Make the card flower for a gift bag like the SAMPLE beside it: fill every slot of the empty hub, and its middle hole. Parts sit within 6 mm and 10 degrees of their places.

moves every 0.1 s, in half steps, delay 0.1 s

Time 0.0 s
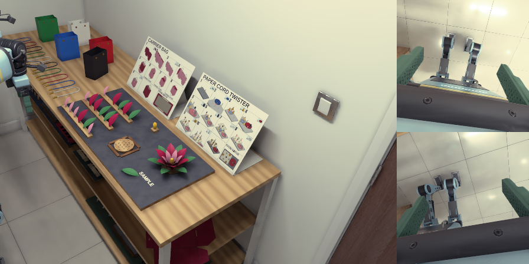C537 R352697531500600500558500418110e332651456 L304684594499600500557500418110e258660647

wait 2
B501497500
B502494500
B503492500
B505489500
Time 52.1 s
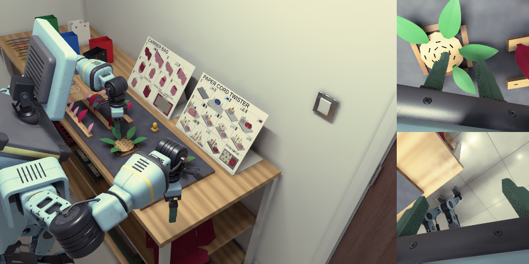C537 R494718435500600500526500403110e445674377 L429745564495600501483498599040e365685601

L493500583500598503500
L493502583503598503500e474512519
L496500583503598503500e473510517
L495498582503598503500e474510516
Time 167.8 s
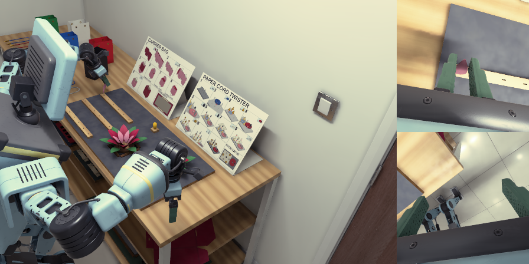C537 R494718435500600500526500403110e445674377 L399745657532591526563500422019e309698616

L508460478500470500500
L515448462500448500500
L517448448500428500500e547478500
L520462440500418500500e561476499
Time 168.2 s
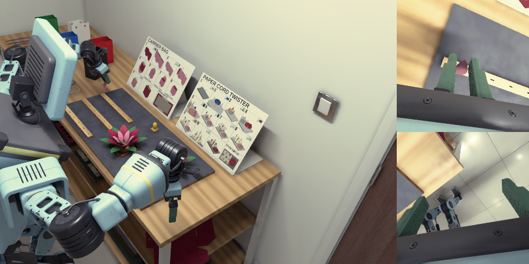C537 R494718435500600500526500403110e445674377 L401738653526591532578500438019e312695616

L519484438500414500500e570468494
L519496435502410499500
L520500430500404500500
L521502421500400500500
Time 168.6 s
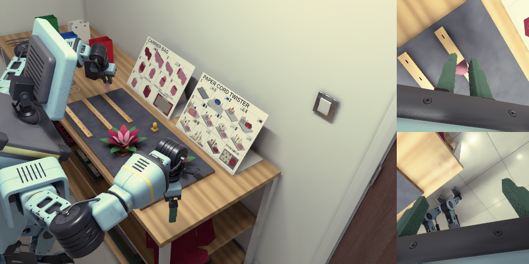C537 R494718435500600500526500403110e445674377 L405733639502591542600500495019e326689615

L523500414500394500500
L526500409501390502500e599472460
L528500405501388502500e594478457
L530498403501386502500
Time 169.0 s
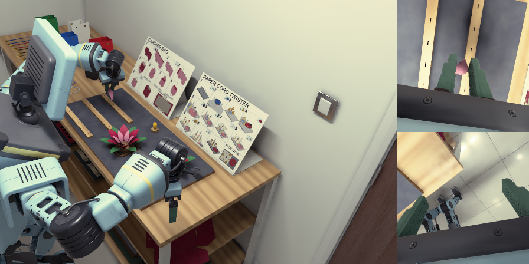C537 R494718435500600500526500403110e445674377 L410733621471590532575500566019e348685609

L531500402500386500500e569504467
L532500404501386502500e551502471
L534500403500388503500e535504479
L537500403498392501500e520504489
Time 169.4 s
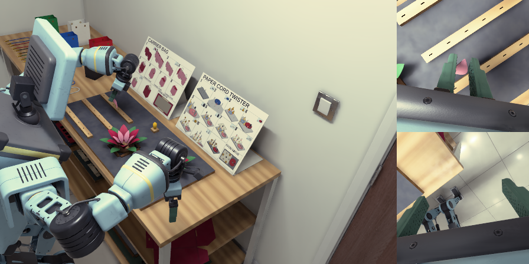C537 R494718435500600500526500403110e445674377 L417733600455590501501499600019e363684601

L539498406498392501500e503500497
L541500407498392501500e491496505
L543500408497390500500e476490512
L546498408497388500500e467484514
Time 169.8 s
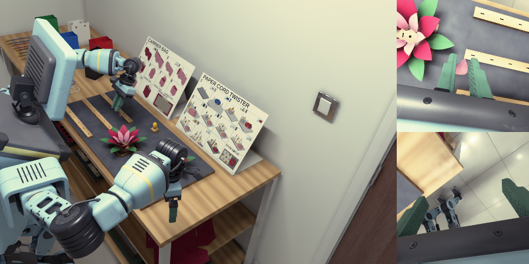C537 R494718435500600500526500403110e445674377 L425733580467589468429499570019e365684600

L548506410496388501500e462480513
L548514414497390500500e467472507
L546532421496394498500e472468500
L543550429497402497500
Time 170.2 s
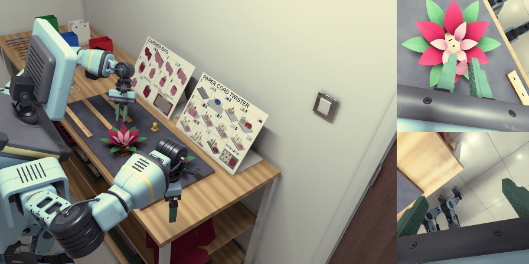C537 R494718435500600500526500403110e445674377 L435734560500588453400498496019e359680602

L534554444497420497500
L524542463497444497500e508486488
L514526479499468498500e507500496
Le504502499
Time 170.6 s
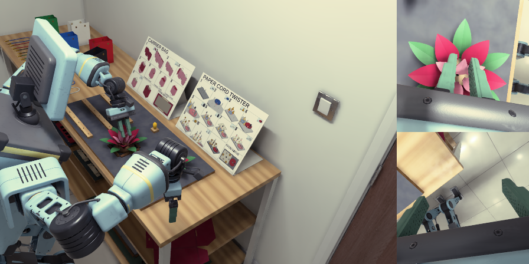C537 R494718435500600500526500403110e445674377 L443744548527588460419499441019e359674599

hold
hold
L498506501
L500512503
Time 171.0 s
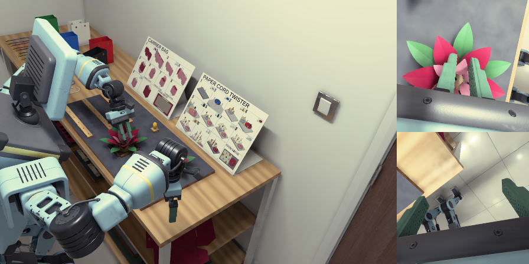C537 R494718435500600500526500403110e445674377 L443746547530588462422499437019e359674599

L500514503
L501510502
L502508499
L502506496
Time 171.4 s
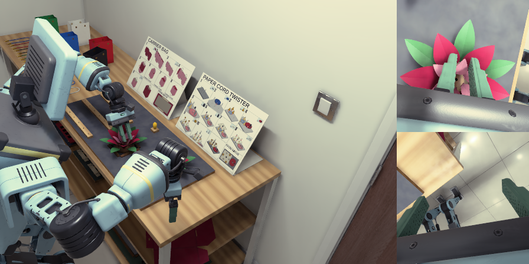C537 R494718435500600500526500403110e445674377 L443748547529588462422499437019e360675599

L502506496
L502506499
L502506499
L500504500
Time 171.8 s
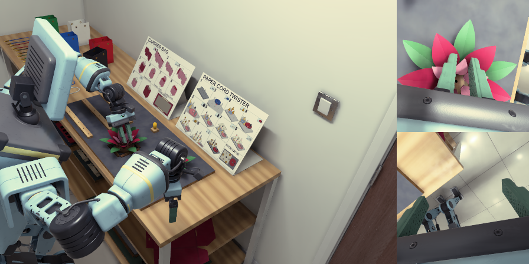C537 R494718435500600500526500403110e445674377 L443750547529588462422499437019e361675599

hold
hold
hold
hold
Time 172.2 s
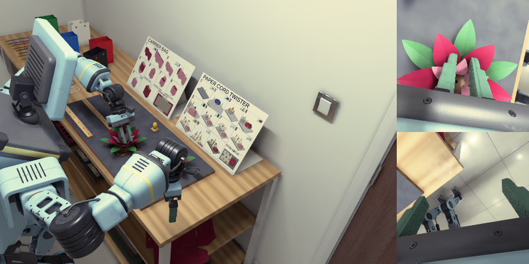C537 R494718435500600500526500403110e445674377 L443750547529588462422499437019e361676599

L500502500
L500504500
L500504500
L500502500500500500507
hold
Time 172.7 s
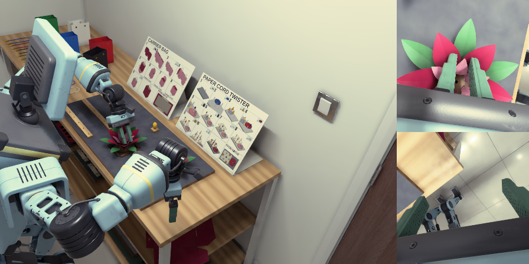C537 R494718435500600500526500403110e445674377 L443751547529588462422499437020e361676599

L500500500500498500500
hold
L500498500
L500482500
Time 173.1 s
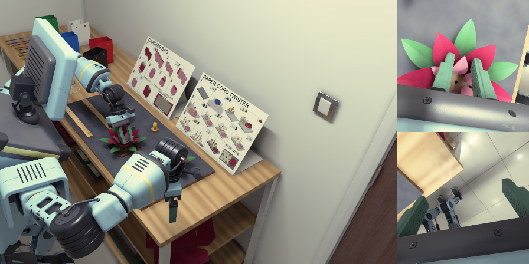C537 R494718435500600500526500403110e445674377 L443751547530587462423499437026e361676599

L503464503501502502503
L511462517505508503500
L521472535511514507500
L539488564520524512500
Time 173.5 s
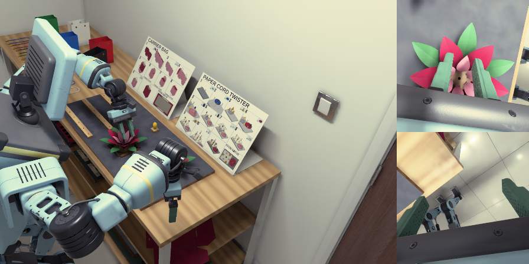C537 R494718435500600500526500403110e445674377 L445744549527589463420499440029e360674598

L555498589528534516500
L558504597531536516500
L556502591531534513500
L554502588532532510496
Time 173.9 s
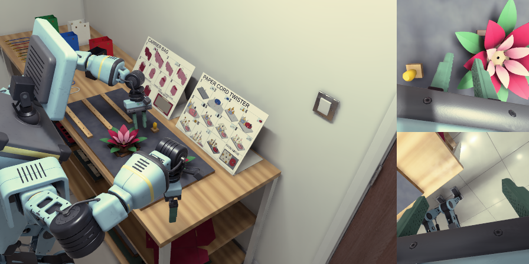C537 R494718435500600500526500403110e445674377 L456744567510597477408500460029e372679592

L551510582530530509500
L549522579528528506500
L539528561524522504500
L523528538514512501500
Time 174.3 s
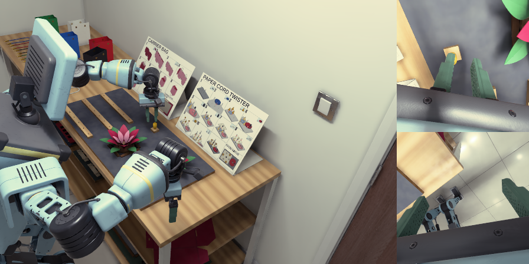C537 R494718435500600500526500403110e445674377 L466746584501600495402500481025e387687580

L511520517507504499500
L502510506
hold
hold
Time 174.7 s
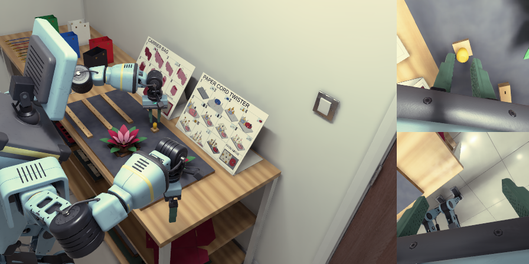C537 R494718435500600500526500403110e445674377 L468750587500600500401500484025e391692576

hold
L500510500
L502518499
L502522499
L502520499500500500495
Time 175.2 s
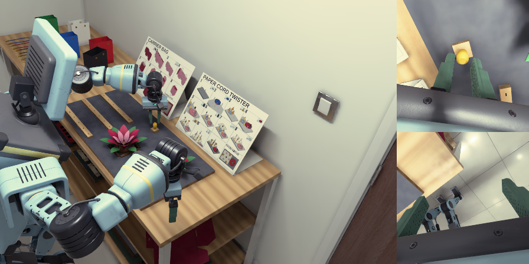C537 R494718435500600500526500403110e445674377 L468752587501600500401501484025e391693577

L500516500
hold
L500504500
L500502500
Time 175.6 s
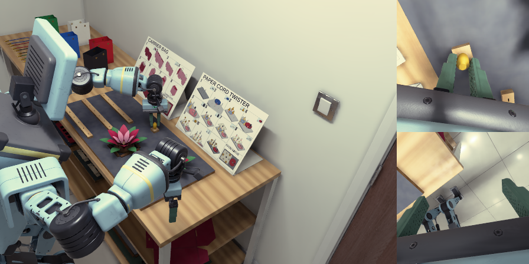C537 R494718435500600500526500403110e445674377 L468755587500600500401500484020e391694577

hold
hold
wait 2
L500500500500500500497
L500500500500500500497
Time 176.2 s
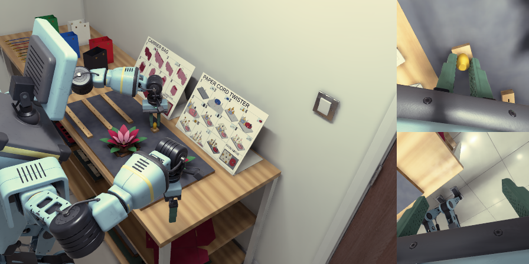C537 R494718435500600500526500403110e445674377 L468755587501600500401501484020e391694577

hold
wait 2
L500498500
L500494500
L500486500
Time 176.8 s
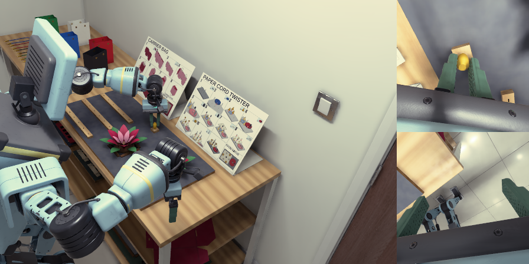C537 R494718435500600500526500403110e445674377 L468755587500600500401500484018e391694577

L500476500
L500468500
L500472500
L500486500
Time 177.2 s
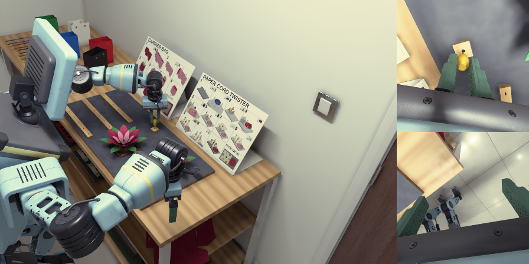C537 R494718435500600500526500403110e445674377 L468750587501600500401501484018e391692577

hold
hold
L487480485
L472460469
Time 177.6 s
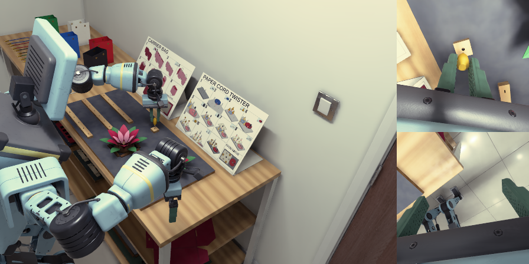C537 R494718435500600500526500403110e445674377 L468748587500600500401500484018e391692576

L455448454e450426528
L442450439e445426527
L435458429500500500500e441442532
L427482420502500499500e445466540
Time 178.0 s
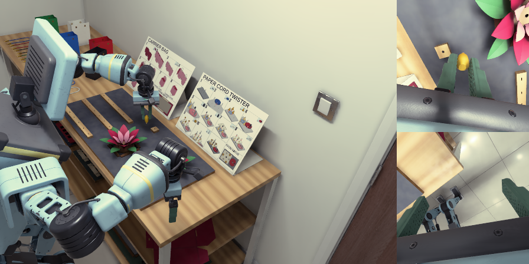C537 R494718435500600500526500403110e445675377 L458738576501600501401501484018e382678582

L420502415e451480538
L424526420e464492529
L433550428500500500500e480516529
L454554450
